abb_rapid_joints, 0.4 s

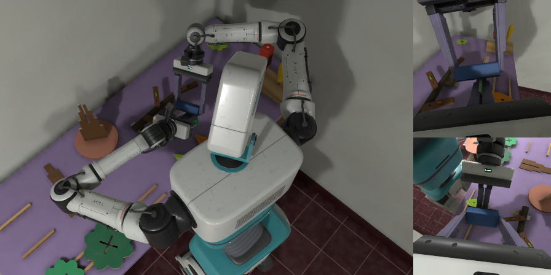R joints 107 40 -105 94 -46 81 115, 399 -102 211, -35 38 -86, 88 44 -17, 89. L joints 71 32 -85 125 -129 46 -139, 387 -105 162, 26 -75 -60, -88 -44 18, 3. Torso joints 384. Base. Camera -269 353 1422, 38 -31 -87, -60 -80 2
T_ROB_R: MoveAbsJ [106.8,39.6,-105.3,94.1,-46.2,80.9,114.5], vmax, fine, tool0;
T_ROB_R: g_MoveTo 88.8;
T_ROB_L: MoveAbsJ [70.8,32.2,-85.2,124.9,-129.0,45.8,-138.6], vmax, fine, tool0;
T_ROB_L: g_MoveTo 2.8;
Set_torso [383.9];
Set_base [0.0,0.0,0.0];

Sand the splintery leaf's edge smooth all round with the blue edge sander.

T_ROB_R: MoveAbsJ [104.9,41.5,-107.3,93.3,-46.2,80.1,110.3], vmax, fine, tool0;
T_ROB_R: g_MoveTo 78.9;
T_ROB_L: MoveAbsJ [70.4,32.2,-84.9,125.0,-129.7,45.2,-138.3], vmax, fine, tool0;
T_ROB_L: g_MoveTo 0.4;
Set_torso [383.0];
